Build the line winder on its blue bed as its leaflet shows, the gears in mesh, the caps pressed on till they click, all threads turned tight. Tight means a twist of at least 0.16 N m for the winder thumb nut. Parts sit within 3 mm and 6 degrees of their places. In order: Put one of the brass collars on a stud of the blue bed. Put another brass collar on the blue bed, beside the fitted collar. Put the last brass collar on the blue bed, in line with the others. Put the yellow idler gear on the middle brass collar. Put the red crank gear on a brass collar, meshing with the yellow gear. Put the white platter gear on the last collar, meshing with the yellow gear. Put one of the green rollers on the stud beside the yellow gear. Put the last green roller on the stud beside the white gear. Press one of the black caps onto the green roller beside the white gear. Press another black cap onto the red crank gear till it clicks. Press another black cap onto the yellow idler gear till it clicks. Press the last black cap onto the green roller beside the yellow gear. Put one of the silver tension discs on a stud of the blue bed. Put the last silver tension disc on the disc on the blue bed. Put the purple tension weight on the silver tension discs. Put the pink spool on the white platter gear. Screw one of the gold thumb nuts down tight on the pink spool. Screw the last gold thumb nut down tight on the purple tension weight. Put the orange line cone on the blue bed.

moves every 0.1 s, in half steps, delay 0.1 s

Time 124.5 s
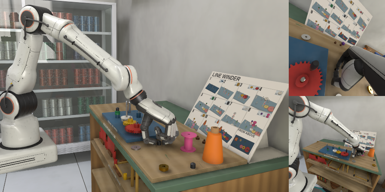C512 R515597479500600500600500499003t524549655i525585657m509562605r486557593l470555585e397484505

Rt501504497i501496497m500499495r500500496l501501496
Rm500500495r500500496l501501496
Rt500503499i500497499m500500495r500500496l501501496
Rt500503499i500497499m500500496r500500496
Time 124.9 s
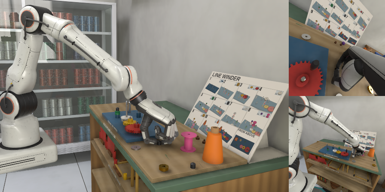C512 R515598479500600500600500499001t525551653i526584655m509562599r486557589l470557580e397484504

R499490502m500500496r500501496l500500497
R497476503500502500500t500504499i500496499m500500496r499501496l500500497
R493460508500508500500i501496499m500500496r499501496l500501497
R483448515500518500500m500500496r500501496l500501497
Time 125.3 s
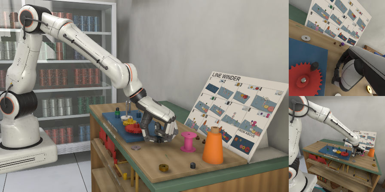C512 R515593480500600500600500496001t524551653i526584655m509562593r486558583l470558576e394483506

R476446523498526499500t501504499i501495499m500501497l500501497
R474450528498530499500m500502498r500502498l500501498
R471456529499532502500
R471456529499534502500
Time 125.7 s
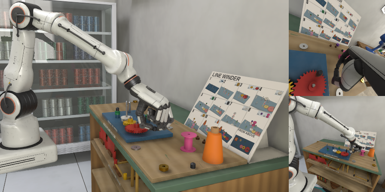C512 R509583485501600500597499474001t525551654i526583656m509564590r486560580l469559573e382479511

R468458532499536502500t501506499i501495498m500500499r499502499
R466462536499538502500
R462466536499542504500
R458472541499550504500
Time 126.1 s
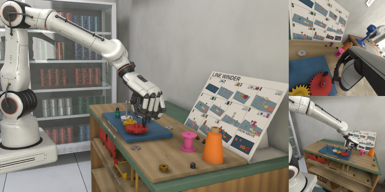C512 R502574492501600501585500448001t525551655i526583656m509564589r486561579l469559573e372478514

R456484545499552502500
R460510540499546502500
R471532529499534504500
R485538516499518504500
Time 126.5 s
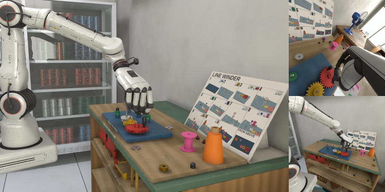C512 R494575500502600500563499423001t525551655i526583657m509564589r486561579l469559573e370478515

R493532506500506504500
hold
hold
hold
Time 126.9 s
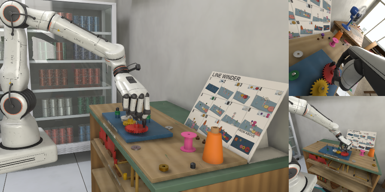C512 R493579501500600500561500421001t525551655i526583657m509564589r486561579l469559573e372478515

hold
R497504501
R497506503
R497508503
R498508499
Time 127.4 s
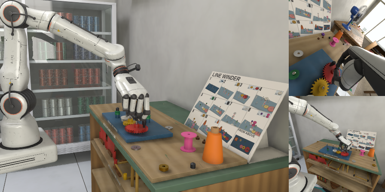C512 R493580501500600500561500421001t525551655i526583657m509564589r486561579l469559573e373478515

R498510499
R498508499
R498506499
hold
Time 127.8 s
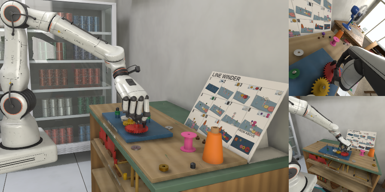C512 R492582501500600500561500421001t525551655i526583657m509564589r486561579l469559573e373478515

R500500500
hold
Rt501507497i501493496m500500501
Rt501511495i502488494m500500502r500500501l501500501
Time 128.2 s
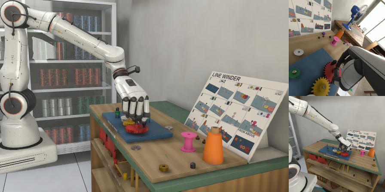C512 R492583501500600500561500421001t525551655i526583657m509564589r486561579l469559573e373478515

Rt501514493i502486492m500500501l501500500
R498502499i502486493
R498506499m500500499r500500499l500500499
R500508500t502514494
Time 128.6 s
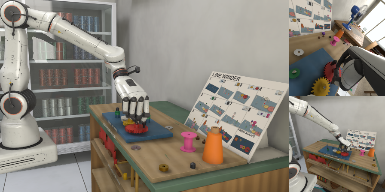C512 R492583501500600500561500421000t524552654i526582656m509564590r486561580l469559573e373478515

R500508500
R498508499
R498512499
hold
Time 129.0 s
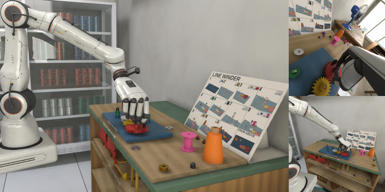C512 R493584501500600500561500421000t524552654i526582655m509564589r486561579l469559572e374478515

hold
R499504497
R498498499
R498494499
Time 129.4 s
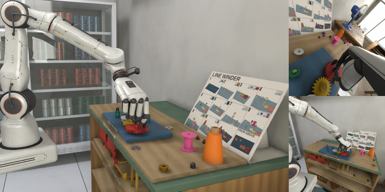C512 R492584501500600500561500421000t524552654i526582655m509564589r486561579l469559572e374478515

R501492498
R501492498
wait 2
Rt501508497i501493497
R500496500t500500499i500499500
R498498499t500499500i500501500
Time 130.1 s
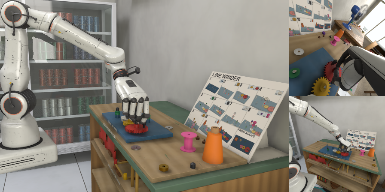C512 R493583501500600500561500421002t524550655i525583657m509564589r486561579l469559572e374478515

R498498499t500499499i500501499
R498482499t500499499i500502499
R501462496t500498500i500502500
R511452483500494500500t500493500i499507500m500499506r500500504l501498504
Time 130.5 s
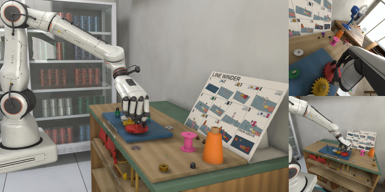C512 R493580501500600500561500421005t524548654i525585656m509564589r486561579l469559572e372478515

R525454465500486500500m500498510r500498505
R541464441500476500500m500498510r500497510l501497508
R553476422500470500500m499500508l500499505
R559490412501468498500m499500506r500500505l500500504
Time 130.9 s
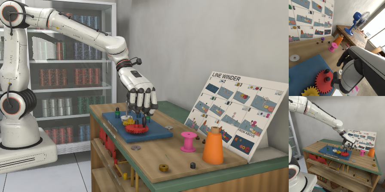C512 R501572489499600500573501432013t524542655i524591656m509561601r486557589l469556580e375478514

R559498412501466498500r500500503l501500502
R560504408499466497500r500500503l501500502
R560506410500468496500l501500502
R560512408500466496500m500501501l500500502
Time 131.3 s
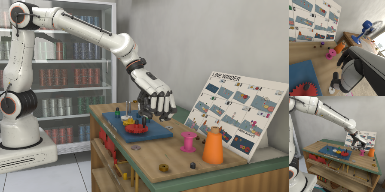C512 R514573470498600501588502453013t524542655i524592656m509561604r486558593l470556583e388481509

R560516408500466496500l500499502
R559522412500468496500
R559526412500468496500
R555530416500468496500
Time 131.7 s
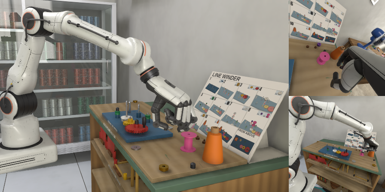C512 R526576453498600500596502474014t524542655i524592656m509562605r486558593l469555585e400486500

R553536420500470496500
R543540435501476496500
R533542451501482496500
R521536470500488496500
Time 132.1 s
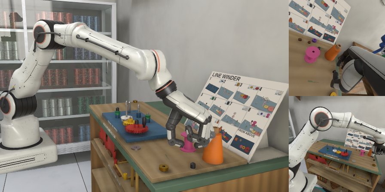C512 R537585436499600500600501496014t524542655i524592656m509562605r486558593l469555585e418500485

R512530486499494497500
R503518497
hold
hold
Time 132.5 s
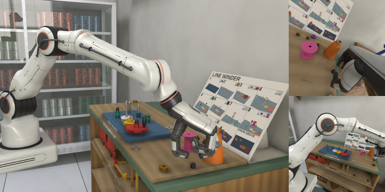C512 R539590434500600500600500499014t524542655i524592656m509562605r486558593l469555585e420503482

hold
hold
R500498500
R500504500
R499514502
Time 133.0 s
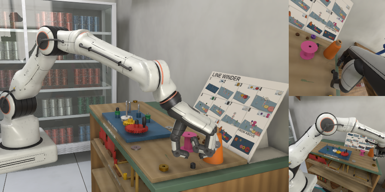C512 R539590434500600500600500499014t524542655i524592656m509562605r486558593l469555585e420503482

R497522501
R497526501
R497524501
R499520502
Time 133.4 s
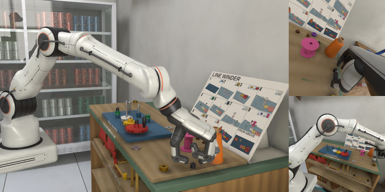C512 R539596434500600500600500499014t524542655i524592656m509562605r486558593l469555585e421504482

R499512502
R497506501
hold
hold
Ri500499501
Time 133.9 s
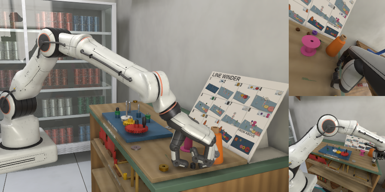C512 R539597434500600500600500499014t524542655i525592657m509562605r486558593l469555585e421504482

hold
Rt500503500i500498501
Rt501508500i501493500
Rt501500500i500499500
Rt500501499i500497499m500500499r500500499l501500499
Rt500503498i500496498m500500495r500500496l501501496
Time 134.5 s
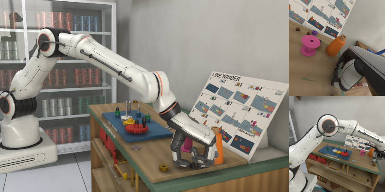C512 R539597434500600500600500499008t525545655i525588656m509562605r486558593l469555585e421504482

Rt500506498i501494498r500500496l501501496
Rm500500495r500500496l501501496
Rt500503499i500497499m500500496r500500496l501501496
R499494502t500503499i500497499m500500496r500500496
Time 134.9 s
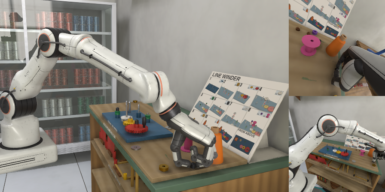C512 R539598434500600500600500499002t525550653i526583655m509562598r486558588l470557579e421504482

R499482502m500500496r500501496l500501497
R499464502t501503500i501496499m500500496r500501496l500501497
R494446510t501504500m500500496r499501496l500501497
R485436522m500501496r499501496l500501497
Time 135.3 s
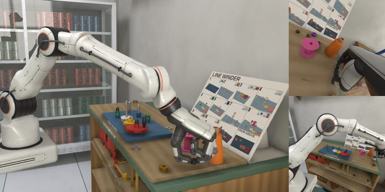C512 R539591435500600500600500499001t525550653i526583655m509562593r486558582l470558575e420502483

R472434543t500505499i500495499r499501497
R460436562m500502498r500502498l500501498
R452444578r500502499
R448456582t501505498i501494497m500501499
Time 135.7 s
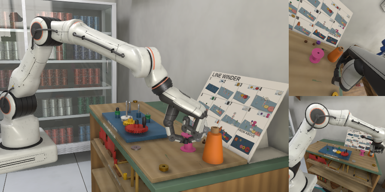C512 R531578447501600499600499498001t524551654i525583656m509564590r486560579l469560572e409492492

R445466588
R445472588
R444478592
R441482593
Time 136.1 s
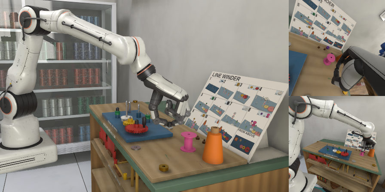C512 R519572465501600499600499498002t525551654i526583656m509564589r486561579l469560572e394483503

R441488595
R443492594
R443496594
R441498593
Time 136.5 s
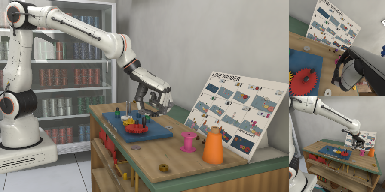C512 R509570483501600499600499498002t525551654i526583656m509564589r486561579l469560572e382479510

R441502593
R442508591
R445514588
R448518587
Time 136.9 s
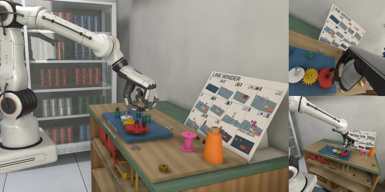C512 R494572505501600499600499498002t525551654i526583656m509564589r486561579l469560572e363478516

R457524571
R465528555
R477530536
R487526521
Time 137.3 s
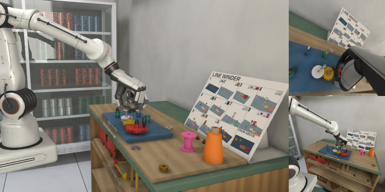C512 R487577517501600499600499498002t525551654i526583656m509564589r486561579l469560572e356479515

R494518509
hold
hold
hold
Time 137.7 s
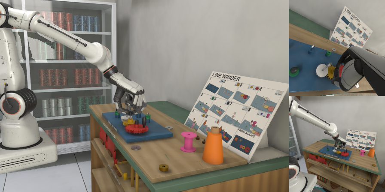C512 R486579518500600500600500499002t525551654i526583656m509564589r486561579l469560572e356479515

R502502501
R502506501
R500508500
R498508499
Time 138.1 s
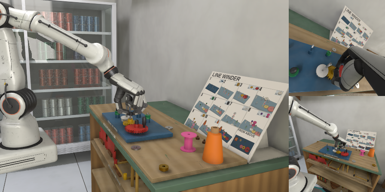C512 R486580519500600500600500499002t525551654i526583656m509564589r486561579l469560572e357479515

R498510499
R500510500
hold
hold
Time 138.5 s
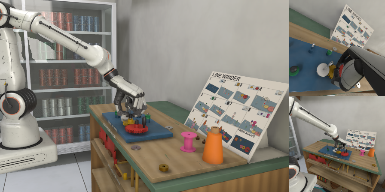C512 R486583518500600500600500499002t525550654i526582656m509564589r486561579l469560572e358479515

hold
Rt501510496i502491496m500499501r500500501l501499501
Rt502514494i503487493
R500500500t502515494r499501500
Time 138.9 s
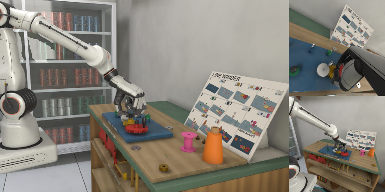C512 R486582518500600500600500499001t525551654i526582656m509563590r486560580l469559573e358479515

R500504500i502487493l500501500
R500508500m500501499
R500510500
R500510500
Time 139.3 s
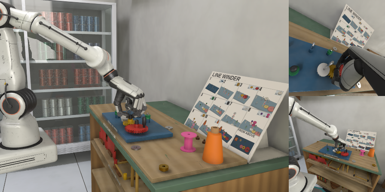C512 R486583519500600500600500499001t524551654i526581655m509564589r485561580l469560573e358479515

R500512500
R500514500
hold
R500508500
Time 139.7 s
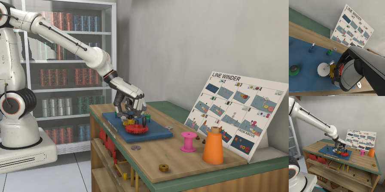C512 R486584519501600500600499499001t524550654i526581655m509564589r485561580l469560573e358479515

R500504500
R500498500
R500494500
R500492500
hold
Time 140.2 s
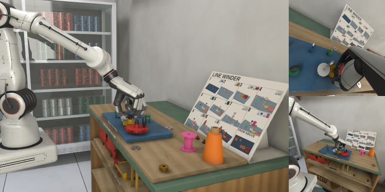C512 R486583519500600500600500499001t524551654i526581656m509564589r485561580l469560573e358479515

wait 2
R503496499t501508496i501493497
R503498499t500500499i500499500
R500500500t500499500i500501500
R500498500t500499500i500502500
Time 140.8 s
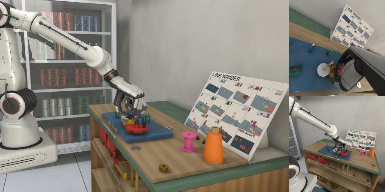C512 R486583519500600500600500499003t524548655i526582656m509564589r485561580l469560573e358479515

R500484500t500499500i500503500
R503466497t500498499i500503499
R515454489500496500500t500493500i499507500m500498506r500497504l501497503
R533452477500492500500t500494500m500497510r500498504l500498504
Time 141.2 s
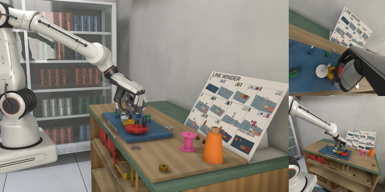C512 R488577518501600500600499500009t524545655i526587656m509563591r485560581l469559574e357479515

R556462462500486500500m500498511r500498509l501498507
R572476449499482502500m500500509r500499507
R583486443502480501500r500500505
R586492442503480499500m500500503r500500503l500500502
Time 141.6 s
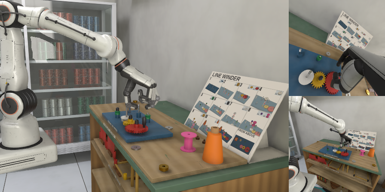C512 R502571508499600500599501512014t524541655i525591656m509562603r485558590l469557580e372478514

R587498438501480498500m500500502r500500503l500500502
R587502438499480497500l500500502
R585506439499480497500r500499502l501500502
R584508441501482498500
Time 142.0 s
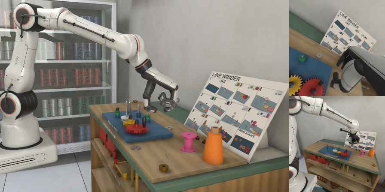C512 R521571495499600500596501528014t524541655i525591656m509561605r486558593l469557583e395483507

R588512441501482498500l501499501
R586516440500480496500l501499501
R583520443500480496500
R584522441501482498500
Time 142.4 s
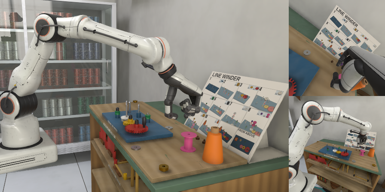C512 R541574482499600500590501543014t524541655i525591656m509561605r486557594l470556584e417495497

R575528448501484498500
R565530455500486496500
R556534462500488496500
R542540470499490497500
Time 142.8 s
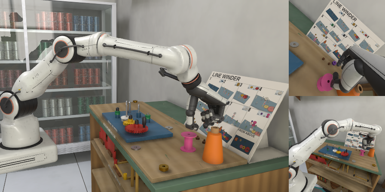C512 R556581472499600500585500553014t524541655i525591656m509561605r486557594l470556584e434515488

R525544480499494497500
R511536494501498498500
R503520499
hold
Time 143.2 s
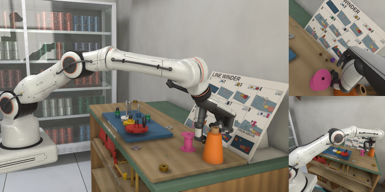C512 R559589469499600500583500556014t524541655i525591656m509561605r486557594l470556584e439523485

R497498501
hold
hold
hold
hold
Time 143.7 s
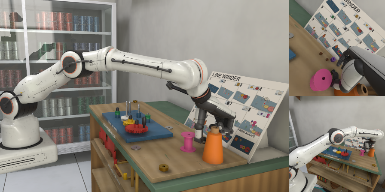C512 R559589469500600500583500555014t524541655i525591656m509561605r486557594l470556584e439523486

R495496502
hold
hold
hold
R498508499
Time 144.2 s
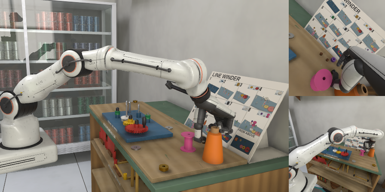C512 R559589469500600500583500555014t524541655i525591656m509561605r486557594l470556584e439522486

R496518499
R496528499
R497528501
R497524501
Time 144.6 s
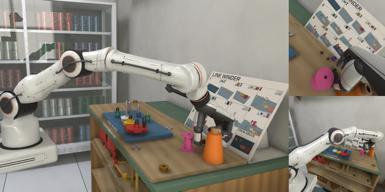C512 R559594469500600500583500555014t524541655i525591656m509561605r486557594l470556584e439522485

R497516501
R498506499
hold
hold
